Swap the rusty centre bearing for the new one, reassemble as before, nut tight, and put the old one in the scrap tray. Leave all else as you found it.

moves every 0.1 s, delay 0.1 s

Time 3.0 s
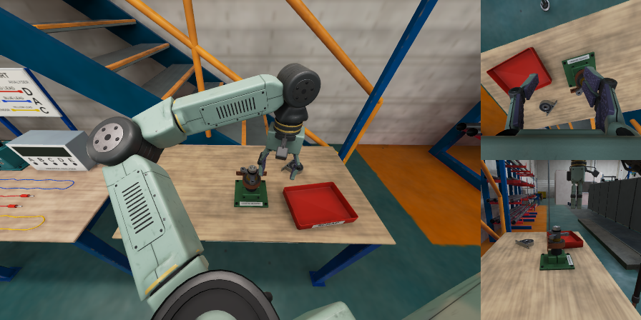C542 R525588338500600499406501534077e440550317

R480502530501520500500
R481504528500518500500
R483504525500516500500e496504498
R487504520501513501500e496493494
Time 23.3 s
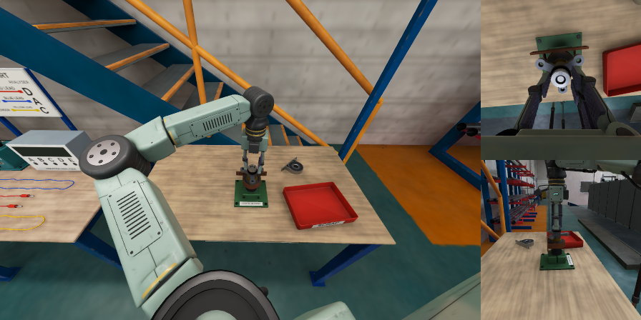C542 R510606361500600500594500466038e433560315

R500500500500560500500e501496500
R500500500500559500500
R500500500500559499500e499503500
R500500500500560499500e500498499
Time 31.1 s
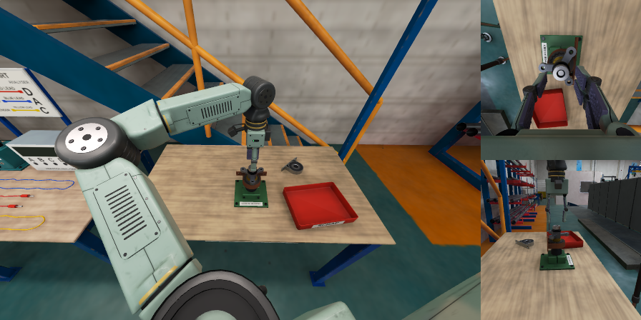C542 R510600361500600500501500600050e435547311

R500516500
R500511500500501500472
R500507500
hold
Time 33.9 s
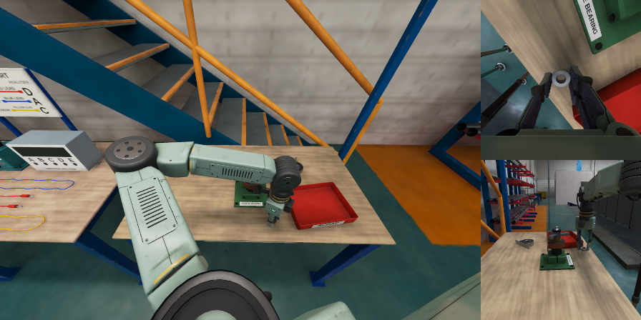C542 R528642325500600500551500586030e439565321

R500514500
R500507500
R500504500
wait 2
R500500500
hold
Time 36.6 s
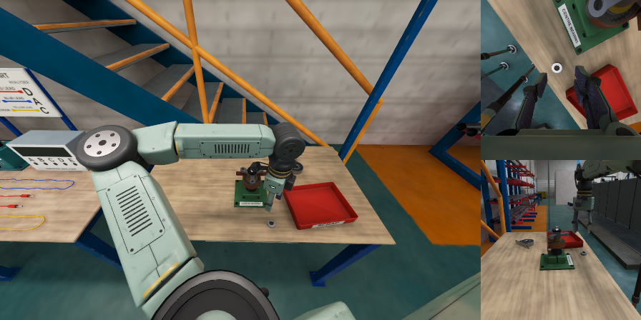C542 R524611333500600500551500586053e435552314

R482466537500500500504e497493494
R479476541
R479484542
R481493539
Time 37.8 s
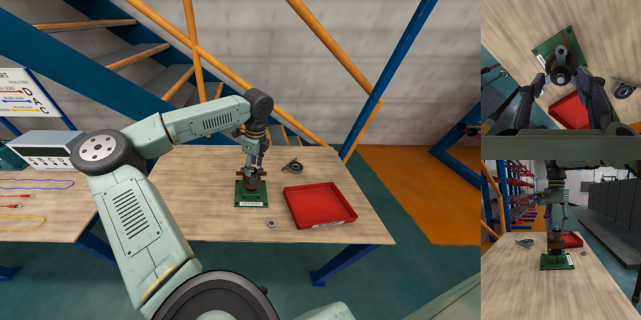C542 R510608361500600500551500586057e433555314

hold
hold
R500500499
hold
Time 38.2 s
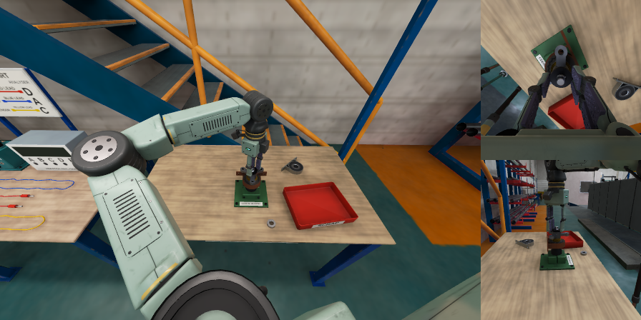C542 R510609361500600500551500586038e433555314

hold
hold
R500493500e501500501
R500487500
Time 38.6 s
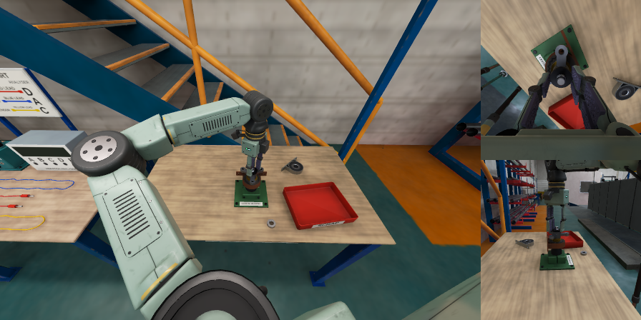C542 R510608361500600500551500586037e433555314

R500484500
R500486500
R500490501
R499493500
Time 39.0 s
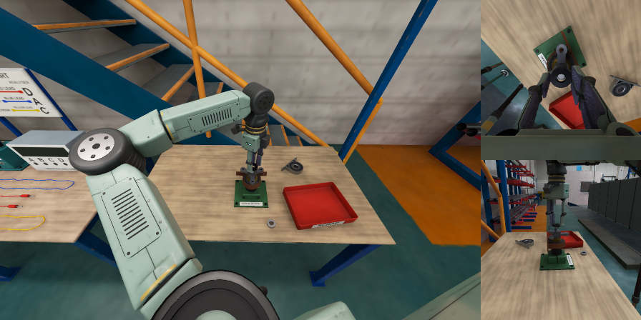C542 R510603361500600500551500586037e434554313

R491491497
R479489494
R464493490
R453503487
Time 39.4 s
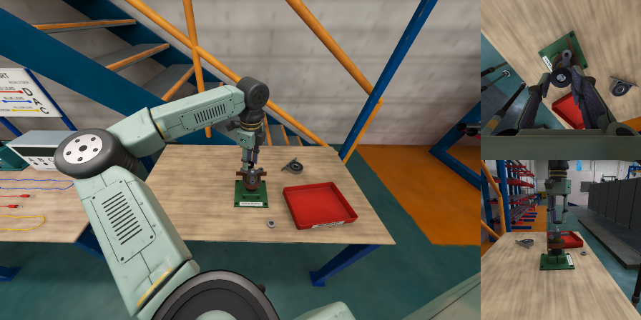C542 R504599360500600500551500586037e431552310

R449516485e466518465
R452526486
R459536488
R465543490
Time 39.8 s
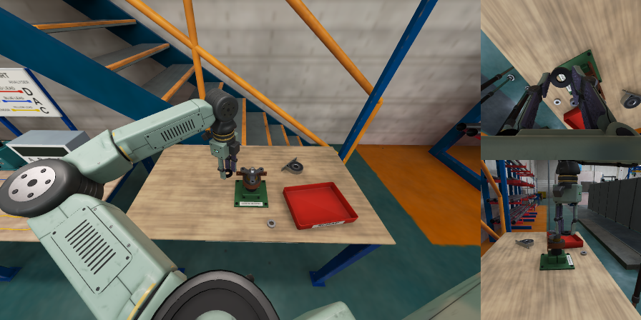C542 R484607354501600500551500586037e418558296

R473548493
R480550495
R487548496
R491545497
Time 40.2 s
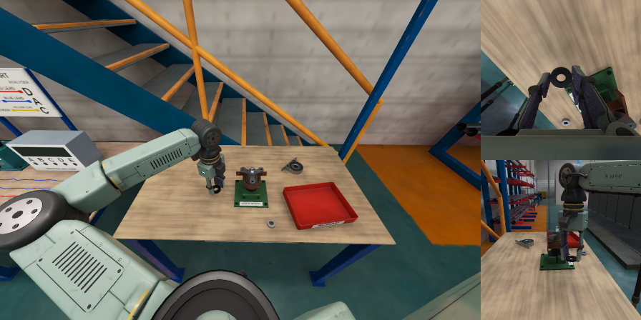C542 R472630351500600500551500586037e410571286

R495538498e497521496
R498530499e499519499
R499521500
R500515500
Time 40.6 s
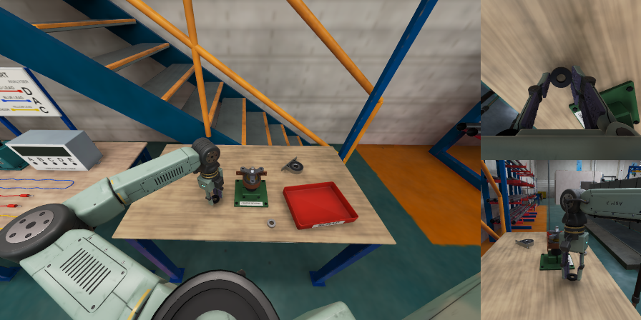C542 R471643350500600500551500586037e409579285

hold
R500502500
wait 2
R500501500
R500503500
R500505500
R500500500
hold
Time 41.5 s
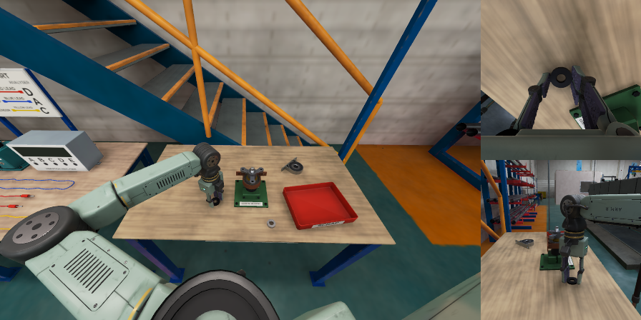C542 R471645350500600500551500586037e409580285

hold
hold
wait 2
R500500500500500500510
R500500500500500500509
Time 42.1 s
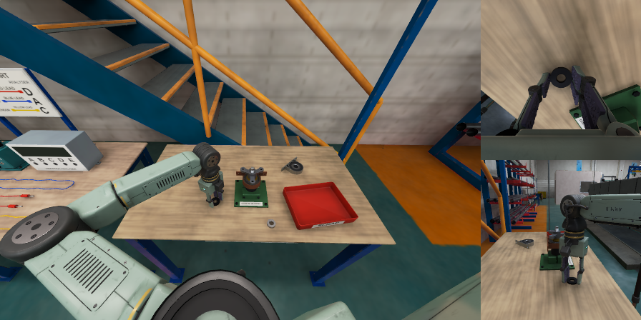C542 R471645350500600500551500586037e409579285

hold
hold
R500499500500500500506
R500493500
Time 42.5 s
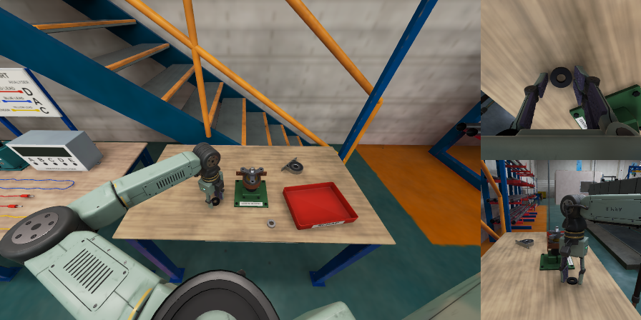C542 R471645350500600500551500586046e409579285

R500485500500500500506
R501471500
R503459501500501500503
R506453502500502500500
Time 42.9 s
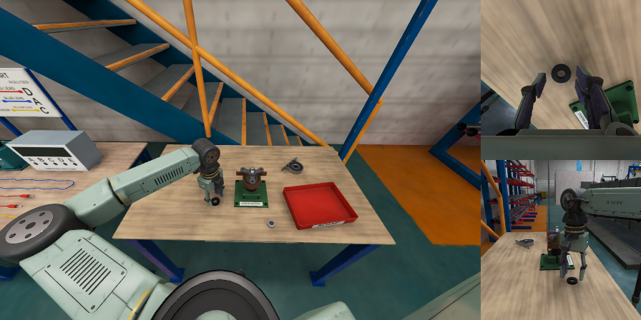C542 R471639350500600500551500586053e409576284

R510451503500504500505
R515451505500506500500
R521452506500507500509
R526458508499509500500e517481525
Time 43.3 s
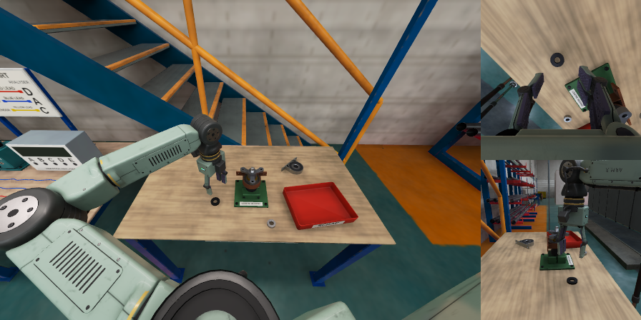C542 R476616352500600501557500582062e413563289

R532462510499512500515
R539469513500514500500
R543477514500515500516
R544486514500516500500
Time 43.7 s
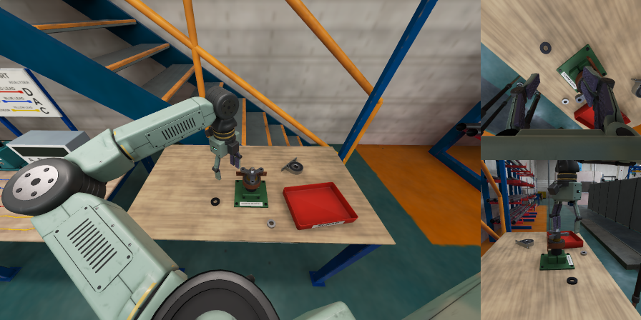C542 R491601356500600500570500571082e423556303

R543494513500516500500
R539501512500514500500
R533506510500512500500
R523510507501509499500e515508516
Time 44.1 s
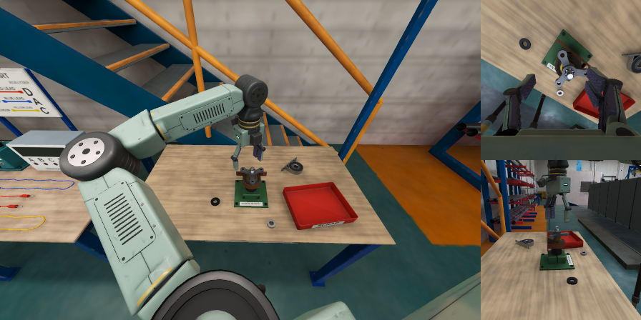C542 R508599361499600499584501554088e435555315

R515513505501506499500e509511511
R507519502
R502524501
R500527500
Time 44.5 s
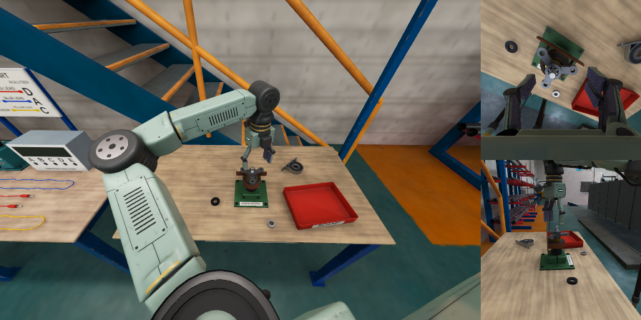C542 R513604363500600500588500548088e437558318

R499525500
R500520499
R500514500500500500467
R500507500
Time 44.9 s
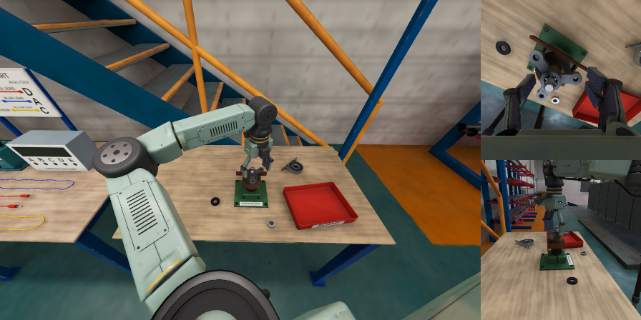C542 R514615363500600500588500548088e436563318

hold
R500500500
hold
hold
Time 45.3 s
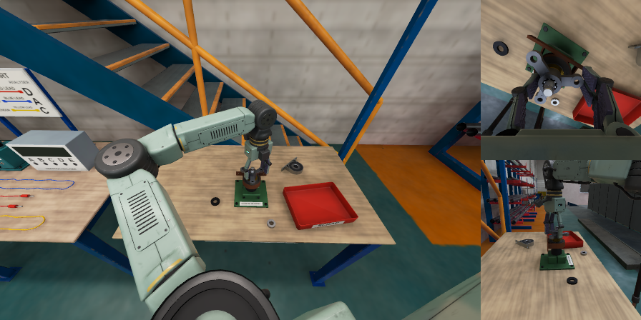C542 R513616363500600500588500548069e436563318

hold
hold
hold
hold
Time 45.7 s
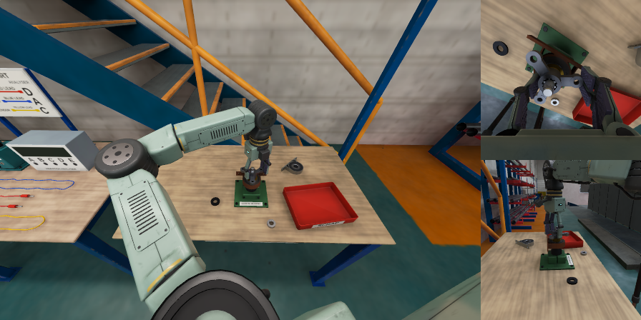C542 R513616363500600500588500548068e436563318

R500498500500500501500
R500496500499500502500
R500493500498500503500
R500489500
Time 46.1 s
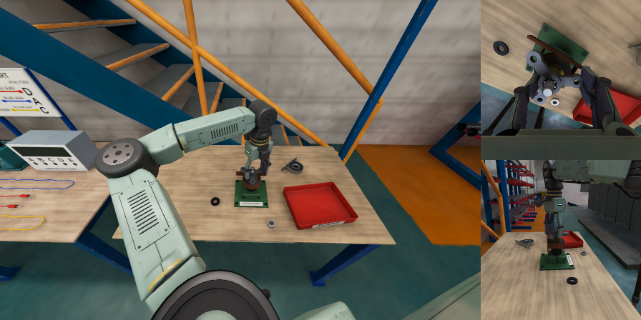C542 R514616363499600499588502548068e437563318

R500486500499500503500
R500483500
R500480500
R500481500
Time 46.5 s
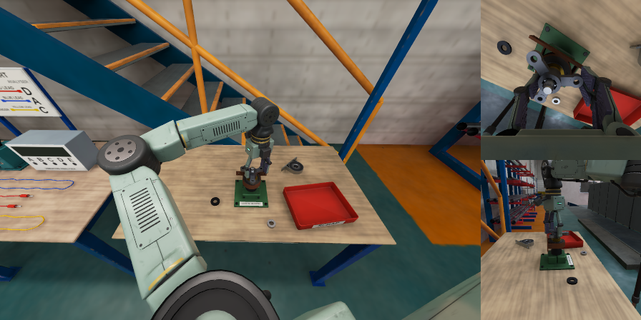C542 R513614363497600498588503548069e438561318

R500485499500500501500
R500479499
hold
hold
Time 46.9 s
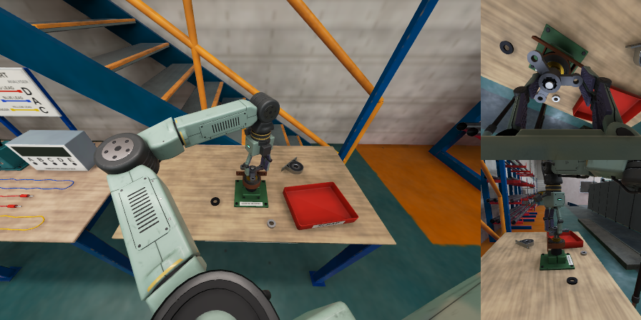C542 R514610363498600499588503548069e438559318

R500486499
R500483499
R500481499501500500500
R500480499502500498500
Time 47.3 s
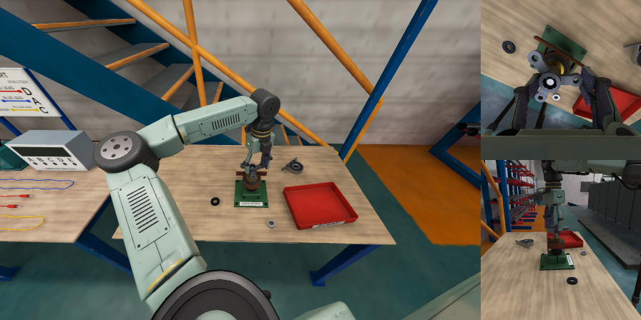C542 R513608363498600499588503548069e438558318

R500477499
R500474499500500500500
R500483499
R499493502
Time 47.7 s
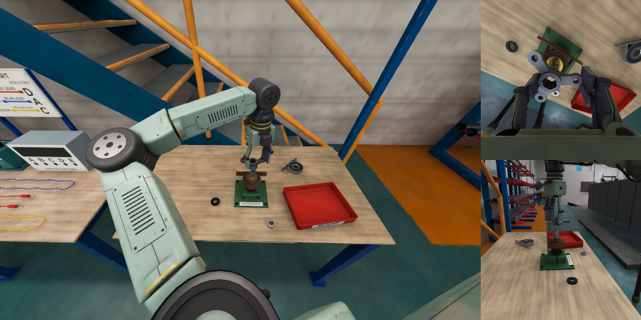C542 R513600363500600501588500548069e437555317

R497502508
R494500517
R490499530e508506508
R487500541
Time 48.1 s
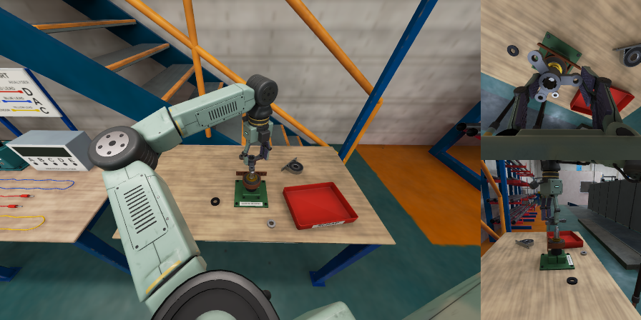C542 R512600368500600500588500548069e438555318

R485509546
R485516547
R485523545
R486529542
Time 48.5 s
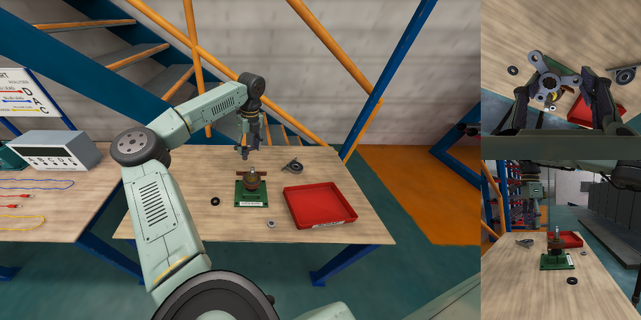C542 R506604387500600499588500548069e444559323

R488534537
R489539533
R492543526
R493545521
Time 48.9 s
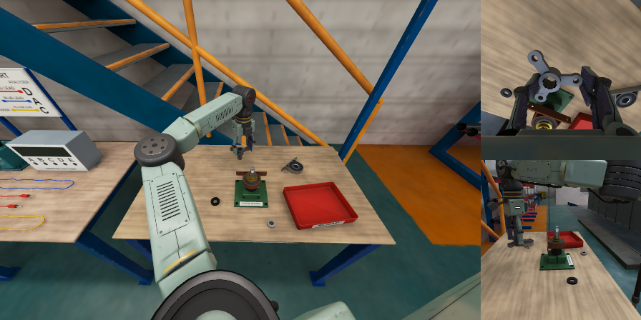C542 R501620402500600499588500548069e449566328

R495543514
R498538509
R499533505
R499526503
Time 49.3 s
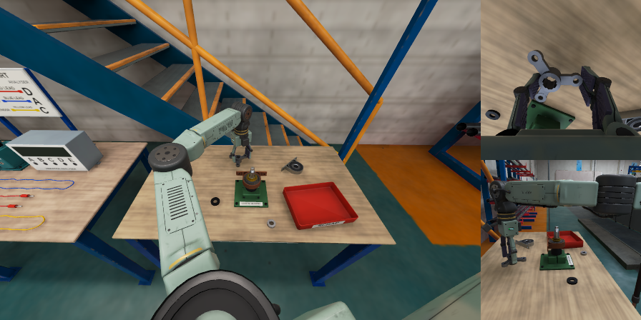C542 R499637408500600500588500548069e452575330

R499518501
R500511500
hold
R500504499
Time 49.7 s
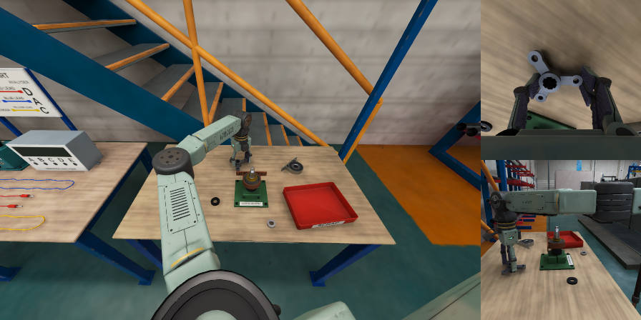C542 R499644409499600500588501548069e453579331

hold
hold
R500499500500500500500
hold
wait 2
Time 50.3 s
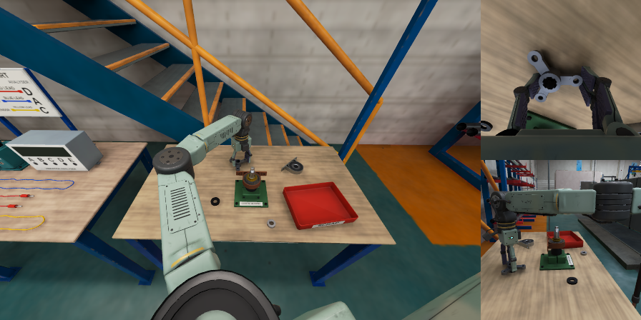C542 R499644408499600500588501548069e453579331

R500500500500500500510
R500500500500500500507
hold
hold
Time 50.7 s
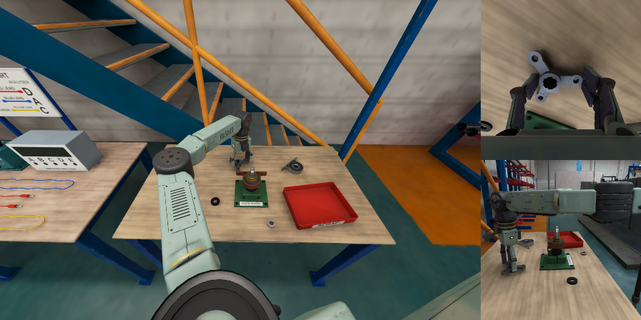C542 R499644409499600500588501548076e453579331

R500500500500500500507
R500490500500500499500
R500476499500500499505
R501463495500501500500
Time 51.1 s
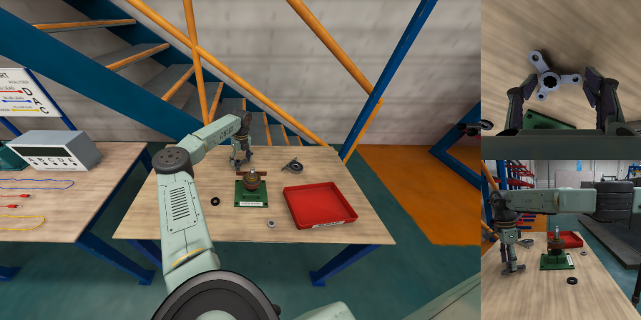C542 R499641408500600500588500548083e453578330

R502457490500502500495
R504456481499504500500
R506457473499506500493
R509460465499507500500
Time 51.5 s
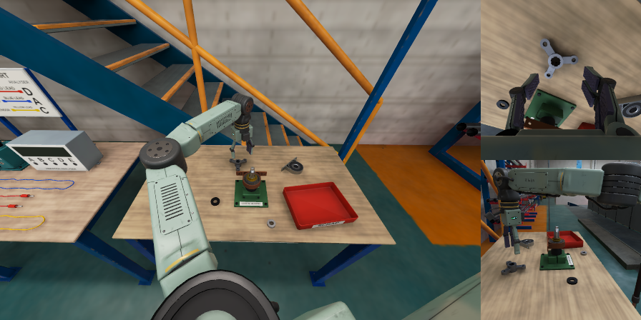C542 R500621401500600500590500543074e448567327

R509464462500508500492
R509468458499509500500
R510472456499509500494
R510476455499509500500
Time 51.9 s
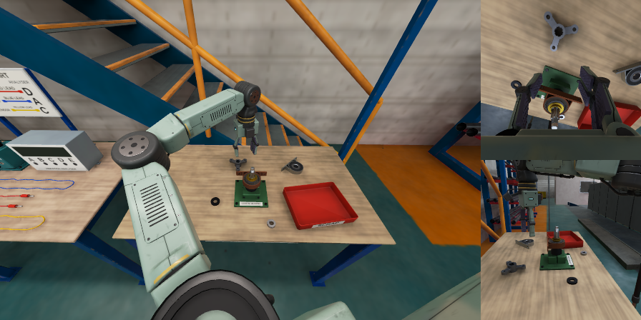C542 R504607384500600501595500532063e441560321

R511479455499510500500e486492487
R510485459499509500500e489496490
R509491464499508500500
R506499472499506499500
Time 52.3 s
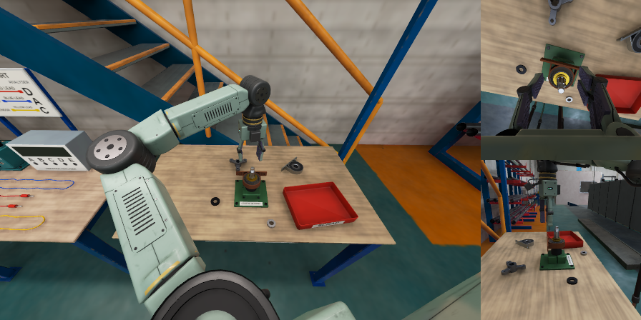C542 R508601369499600501598501520062e437557317

R505506480498504499500
R503517489
R502526496499501500500
R500532499
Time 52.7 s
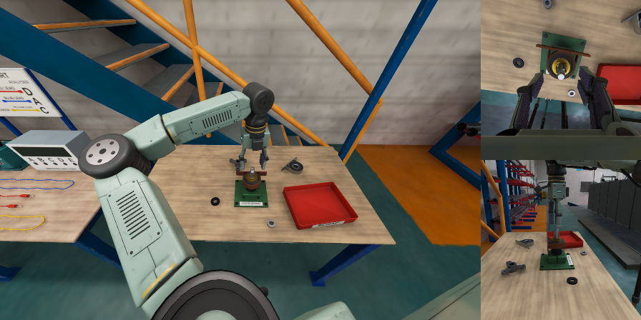C542 R510607361500600500599500515062e433560315

R500531500
R500526500
R500520500500500500472
R500511500
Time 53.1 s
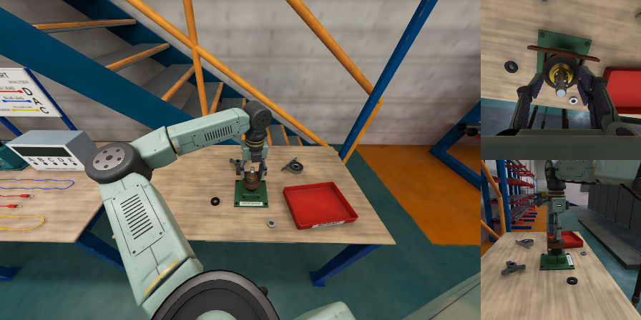C542 R510617361500600500599500515062e433564315

R500505500
R500501500
hold
hold
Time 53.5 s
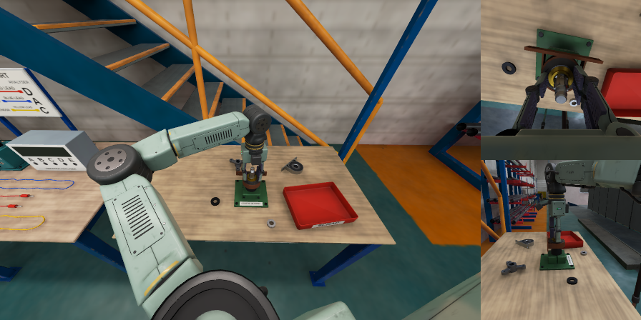C542 R510619361500600500599500515043e432565316

hold
hold
R500491500
R500481500
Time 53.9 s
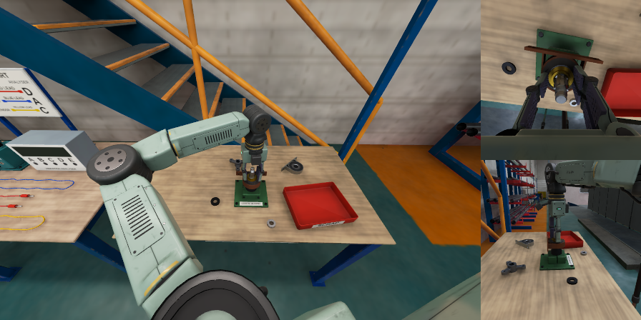C542 R510618361500600500599500515042e432565315

R500472500
R500470500
R500469500e504487500
R500474500e503491500
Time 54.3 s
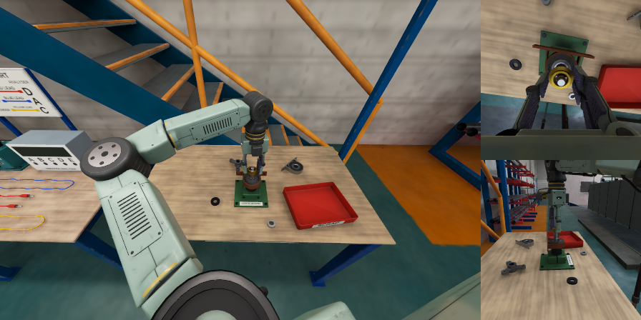C542 R510607361500600500599500515042e433560315

R500484500
R499491501
R494490502500504500500
R487487504500508500500e495489492
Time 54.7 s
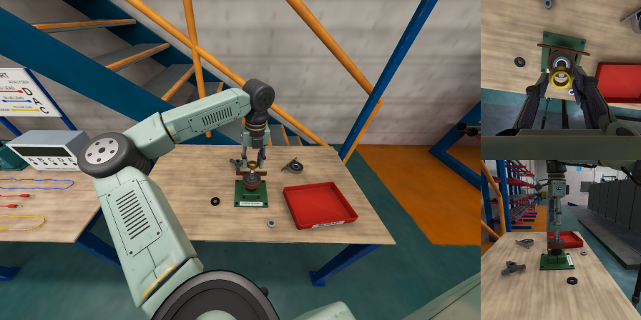C542 R509601361500600500599500515042e434557315

R478491508500512500500e490486486
R471499510500515500500e487496486
R467506512500517500500
R467511512500518500500
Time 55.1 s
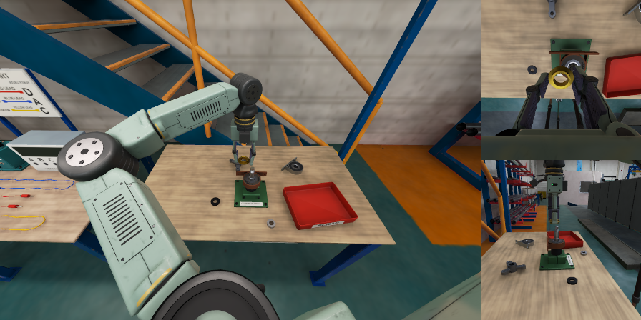C542 R499599365500600500600500495042e431554311

R468516511500518500500e486511489
R467520511500519500500e487503486
R465524512501519500500e487504486
R466527512501518500500
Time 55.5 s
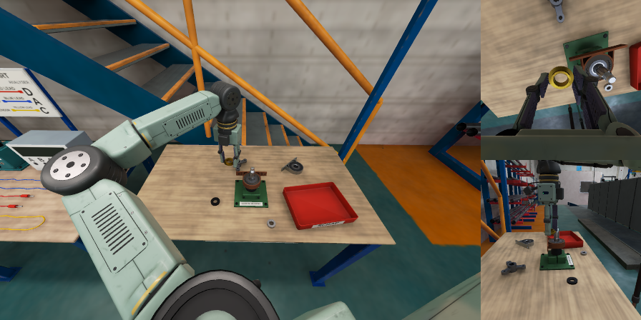C542 R484607370500600500594500466042e423559304

R468532512500518500500
R468538511500518500500
R472541510501515500500
R476543508501513501500
